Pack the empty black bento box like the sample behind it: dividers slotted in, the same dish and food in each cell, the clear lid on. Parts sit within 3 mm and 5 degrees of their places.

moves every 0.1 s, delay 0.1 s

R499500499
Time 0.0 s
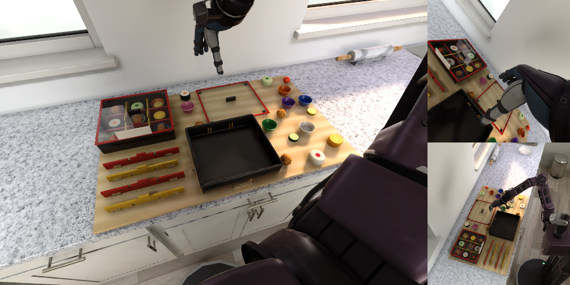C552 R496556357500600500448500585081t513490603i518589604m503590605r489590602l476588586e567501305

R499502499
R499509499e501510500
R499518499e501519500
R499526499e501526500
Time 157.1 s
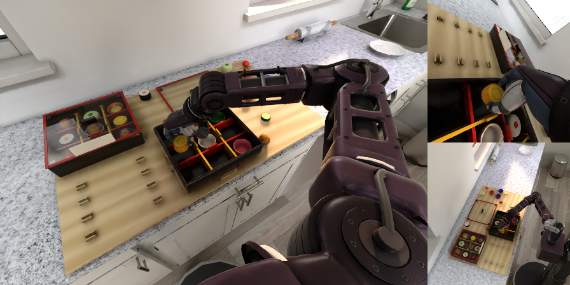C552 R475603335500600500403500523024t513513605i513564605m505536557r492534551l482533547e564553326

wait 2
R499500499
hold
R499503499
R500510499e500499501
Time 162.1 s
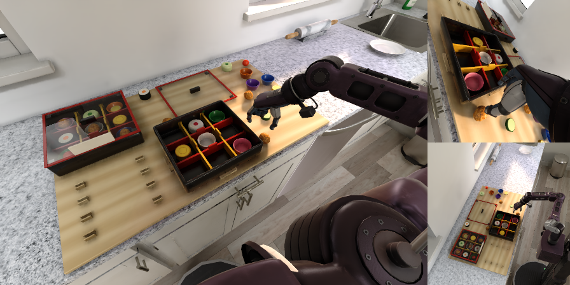C551 R535598348499600500409499542035t513506605i513572605m505536562r492534555l482533550e600552291

R512517503500502499500
R504513501
R500507500500501499500
hold
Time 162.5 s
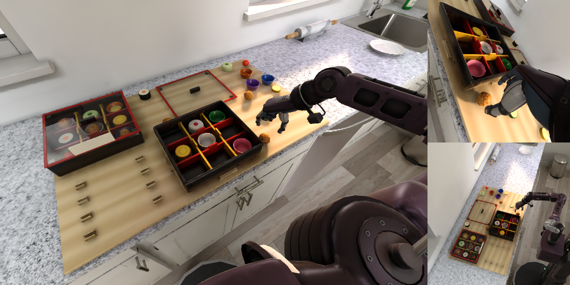C552 R541604349500600500410500544035t513506605i513572605m505536562r492534555l482533550e601553287

R498501500
hold
hold
hold
hold
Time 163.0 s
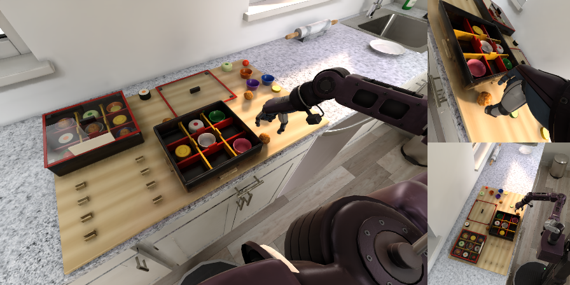C551 R541604349500600500410500545035t513506605i513572605m505536562r492534555l482533550e601553288

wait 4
R498509501t500504500i500495500
R497519502
R497525501t500504500
R498523501i500497500
R499517500t500507499i501492499m500500498r500500498l500500499
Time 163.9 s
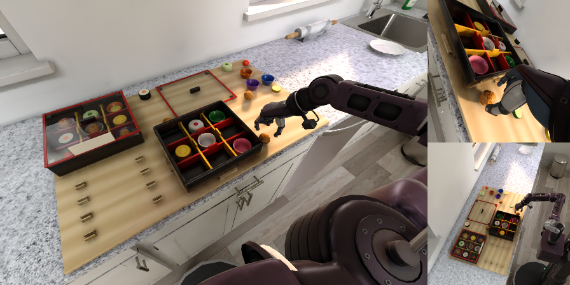C551 R540610350500600500410500545029t513510605i513567605m505536562r492534555l482533550e601553289

R499511499t500501500i500498500m499500500r499500500l500500501
R499505499i500503500m500500501r500500501
Rr500500501
hold
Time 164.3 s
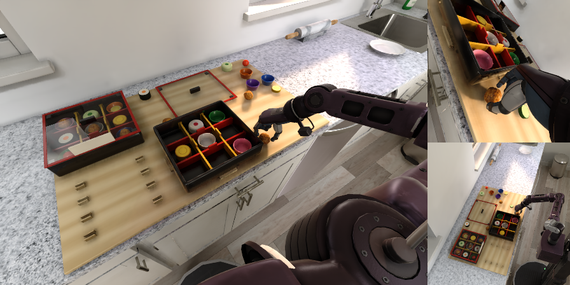C551 R540615350500600500410500545025t513513605i513564605m505536562r491534555l482533550e600553290

hold
hold
Rt500506500i500495500
hold
Rt500506500i500495500
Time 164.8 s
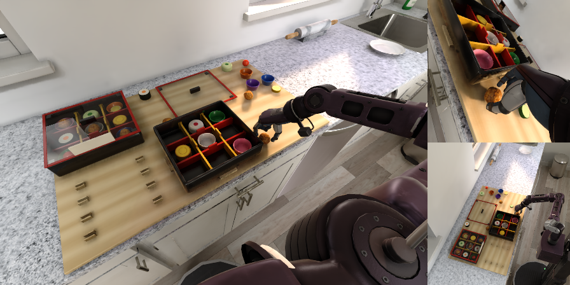C551 R540615350500600500410500545024t513514605i513564605m505536563r492534556l482533550e600553290

Rt500505500i500495500
Rt500504500i500495500
Rt500505500i500495500
Rt500504499i500497499m500500499r500500499l500500499
Rt500505499i501495499m500500497r500500498l500500498
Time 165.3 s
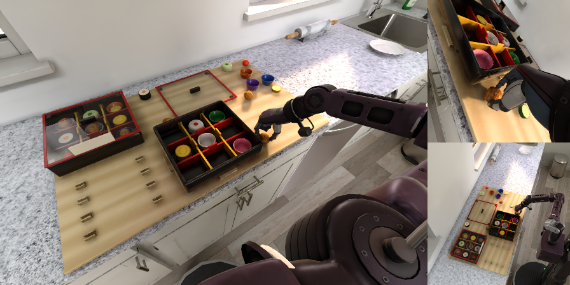C551 R540615350500600500410500545016t513519605i513560606m505536563r492534556l482533550e600553290

Rt500507498i501493498r500500497
Ri501493499m500500497l500500498
Rt500507499m500500497r500500498l501500498
R499498500r500500498
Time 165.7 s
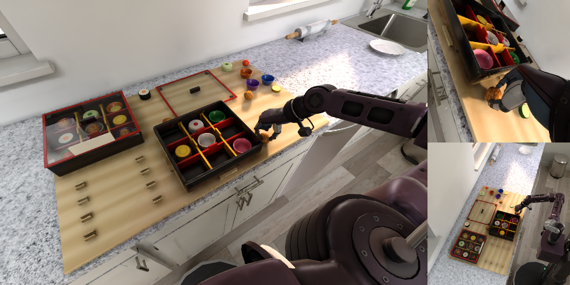C551 R540615350500600500411500545015t513520604i513559605m505537559r492534553l482533548e600553290

R499494500i500493499m500500498r500500498l500500498
R499487500r500501498
R499480499t501507498m500501498
R499475499t501508498r500501499l500501499
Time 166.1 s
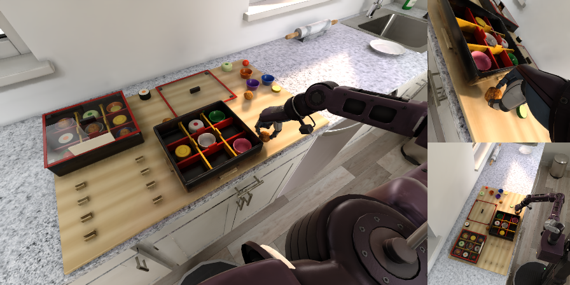C552 R540612350500600500411500545015t513520605i512559605m506537557r492534550l482533546e600553290

R499471499i501492498r500501499
R498467499e501504496
R489467495500498500500e500503500
R473472487500497500500r500500499l500500499
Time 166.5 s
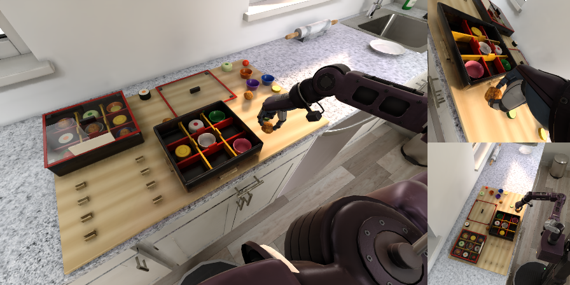C551 R540601349500600500411500545015t513520604i512559605m505537555r492535549l482534545e601553288

R459483481499496500500m500500499
R453497477499496500500
R460510481t500508498
R475518487500497501500
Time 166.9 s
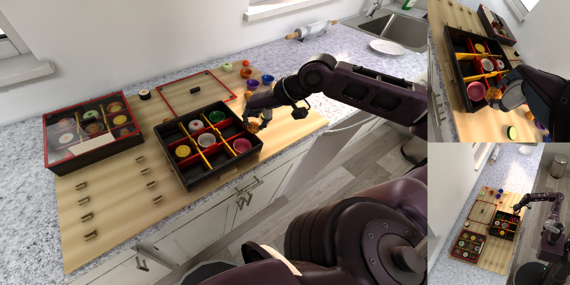C551 R526596342500600500408500540015t513520604i512559605m506538554r492535549l482534544e599552292

R488518494
R496514498
R498508499
hold
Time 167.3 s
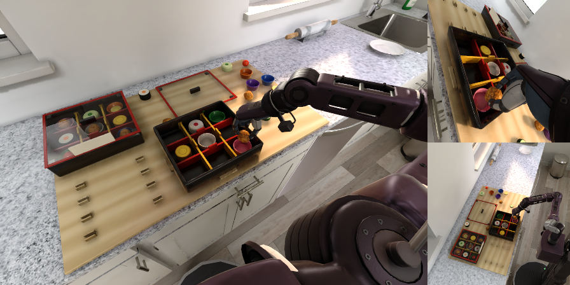C552 R521602340499600500408499538015t513520604i512559605m506537554r492535549l482534544e597552296

hold
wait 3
R500508499
R500517499
R500522499
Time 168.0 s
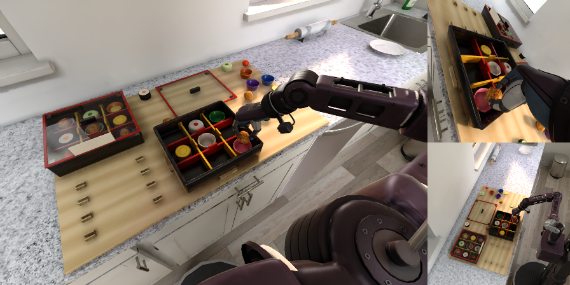C551 R521604340499600500408499538015t513520604i512559605m506537554r492535549l482534544e597552296

R500520499
R499516499
R499510499
hold
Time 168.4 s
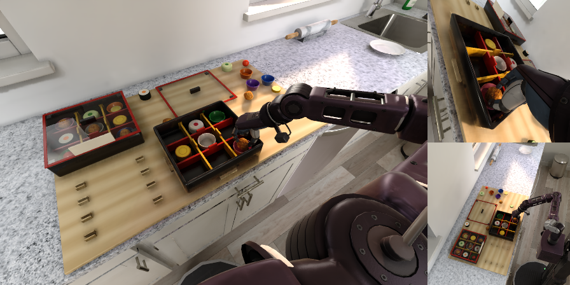C552 R521611340499600500408499538015t513520604i512559605m506537554r492535549l482534544e597552296

R499501500
hold
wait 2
Rt500504499i501496499
R499499499t501500500i500499500
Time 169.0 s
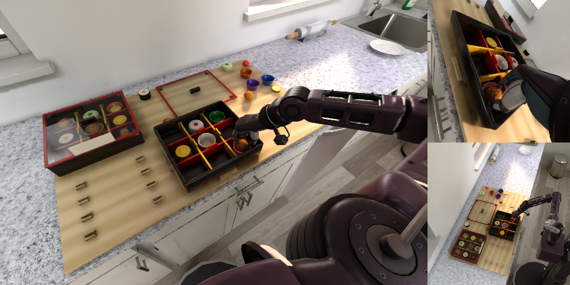C551 R521613340499600500408499538015t513520604i512559605m506537554r492535549l482534544e597552297

Rt500498500i500502500
Rt500497500i500503500
hold
Ri500501500
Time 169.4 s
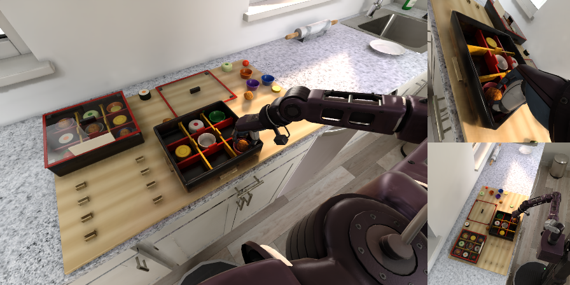C551 R521613340499600500408499538019t513518604i512561605m506537554r492535549l482534544e597552297

R499499499
R499498499
R499497500
R499495500m500499503r500500502l500500501
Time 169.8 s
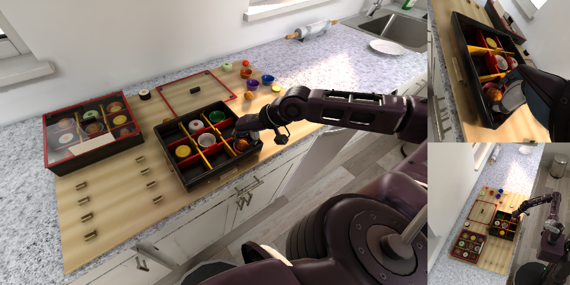C551 R521612340499600500408499538020t513517604i512562605m506537554r492535549l482534544e597552297

R499493500m500500505r500499504l500500503
R499490499m500500505
R499484499500500499500m500500504r500500503l500500502
R499475499m500500503r500500503l501499503
